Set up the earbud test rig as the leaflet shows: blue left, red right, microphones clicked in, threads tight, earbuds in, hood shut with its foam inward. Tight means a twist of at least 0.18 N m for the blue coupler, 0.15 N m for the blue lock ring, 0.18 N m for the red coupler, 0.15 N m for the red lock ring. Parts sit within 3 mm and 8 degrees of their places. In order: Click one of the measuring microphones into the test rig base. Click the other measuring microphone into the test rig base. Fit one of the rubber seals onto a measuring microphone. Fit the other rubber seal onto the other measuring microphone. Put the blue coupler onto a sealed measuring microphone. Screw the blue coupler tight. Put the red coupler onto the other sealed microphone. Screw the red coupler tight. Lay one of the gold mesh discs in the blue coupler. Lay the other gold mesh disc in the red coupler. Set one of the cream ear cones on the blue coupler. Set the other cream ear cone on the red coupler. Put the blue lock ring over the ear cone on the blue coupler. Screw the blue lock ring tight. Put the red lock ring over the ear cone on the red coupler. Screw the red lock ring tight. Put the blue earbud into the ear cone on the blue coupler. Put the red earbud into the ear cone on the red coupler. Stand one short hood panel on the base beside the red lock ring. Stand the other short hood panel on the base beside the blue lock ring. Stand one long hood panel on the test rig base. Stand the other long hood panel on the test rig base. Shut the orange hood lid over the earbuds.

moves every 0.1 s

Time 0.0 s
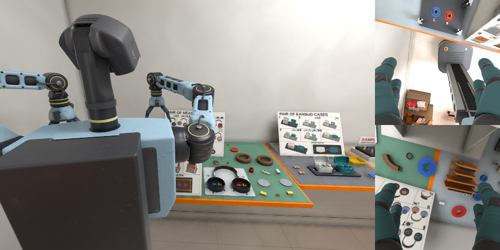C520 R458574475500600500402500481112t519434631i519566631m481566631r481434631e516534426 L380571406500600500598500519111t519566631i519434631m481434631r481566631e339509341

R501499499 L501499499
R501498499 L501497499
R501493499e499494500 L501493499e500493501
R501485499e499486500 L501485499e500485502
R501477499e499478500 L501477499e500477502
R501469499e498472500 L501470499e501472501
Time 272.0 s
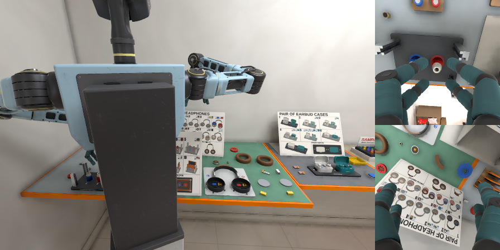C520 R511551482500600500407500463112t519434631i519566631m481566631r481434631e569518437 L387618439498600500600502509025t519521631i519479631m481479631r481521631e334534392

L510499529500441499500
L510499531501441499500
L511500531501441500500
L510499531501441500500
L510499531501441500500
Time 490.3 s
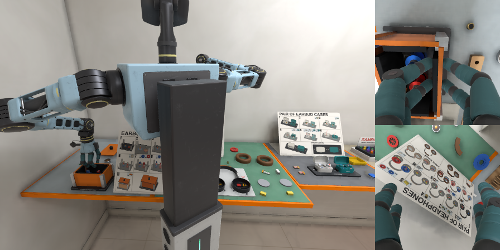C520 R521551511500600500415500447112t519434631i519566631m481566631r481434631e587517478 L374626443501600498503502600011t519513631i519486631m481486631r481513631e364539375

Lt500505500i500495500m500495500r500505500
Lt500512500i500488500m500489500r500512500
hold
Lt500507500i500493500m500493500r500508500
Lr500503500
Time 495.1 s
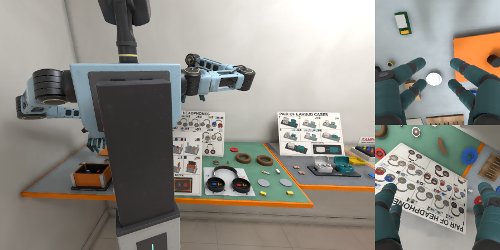C520 R507551502500600500407500463112t519434631i519566631m481566631r481434631e565517457 L360626488500600498523502597034t519525631i519475631m481475631r481525631e338544420

L513500533501518500500
L518500546501525500500
L521500555501529500500
L521500556502530500500
L517505544502524500500
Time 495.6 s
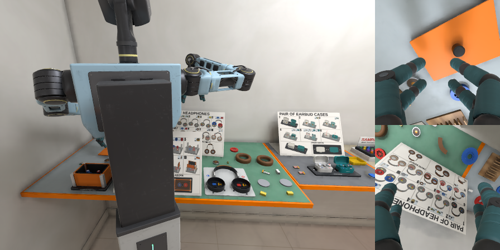C520 R507551502500600500407500463112t519434631i519566631m481566631r481434631e565517457 L367627507501600498554501584034t519525631i519475631m481475631r481525631e352545435

L512509528502516501500
L506509513502508501500
hold
hold
hold
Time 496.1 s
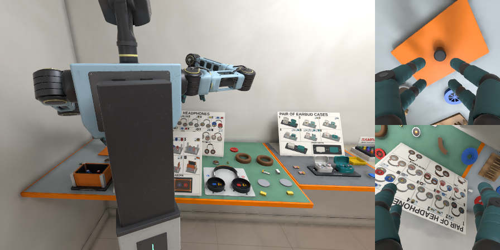C520 R507551502500600500407500463112t519434631i519566631m481566631r481434631e565517457 L369630512500600500563500578034t519525631i519475631m481475631r481525631e362546441

hold
hold
L501507500
L502516501501501500500
L502523501
L501525500
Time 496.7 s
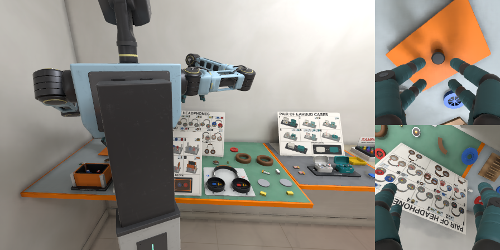C520 R507551502500600500407500463112t519434631i519566631m481566631r481434631e565517457 L370634513500600500563500577034t519525631i519475631m481475631r481525631e366548442

L500518500
hold
hold
hold
hold
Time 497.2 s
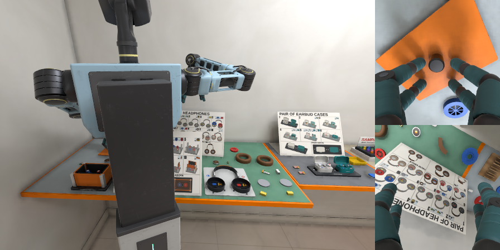C520 R507551502500600500407500463112t519434631i519566631m481566631r481434631e565517457 L370638513500600501563500577034t519525631i519475631m481475631r481525631e372550444

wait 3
L500498497
hold
hold
L499499497
hold
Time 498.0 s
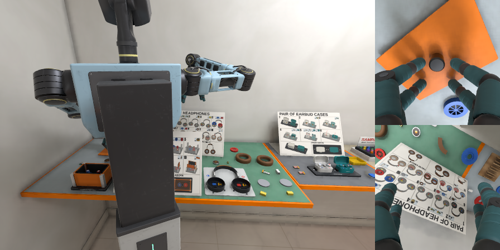C520 R507551502500600500407500463112t519434631i519566631m481566631r481434631e565517457 L370638513500600501563500577034t519525631i519475631m481475631r481525631e371550443

hold
hold
Lt500496500i500505500m500504500r500495500
hold
hold
Lt500496500i500505500m500504500r500495500
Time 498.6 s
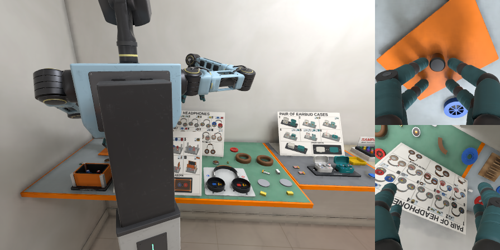C520 R507551502500600500407500463112t519434631i519566631m481566631r481434631e565517457 L370638513500600501563500577025t519522631i519480631m481479631r481520631e371550443

Li500505500m500504500r500496500
Lt500496500r500496500
Lt500496500i500505500m500504500r500496500
Lt500499500i500499500m500504500r500496500
Lt500502500r500496500
Li500500499m500504500r500496500
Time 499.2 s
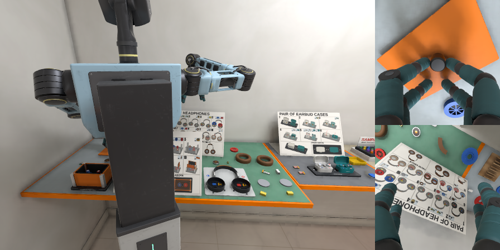C520 R507551502500600500407500463112t519434631i519566631m481566631r481434631e565517457 L370638513500600501563500577021t519519631i519482631m481485631r481513631e371550443

Lt500501500r500496500
Lm500504500r500496500
Li500500501m500504500r500496500
Li500499500r500496500
Lm500504500r500496500
Lm500504500r500501500
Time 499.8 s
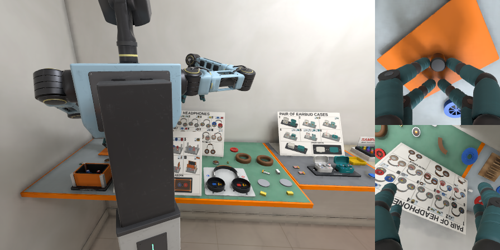C520 R507551502500600500407500463112t519434631i519566631m481566631r481434631e565517457 L370638513500600501563500577022t519520631i519482631m481490631r481507631e371550443

Lt500501500
Lm500504500
Lt500496499i500506498m500505498r500493497
Lt500486495i500521491m500518490r500478489
Lt500496500i500504500m500502500r500496500
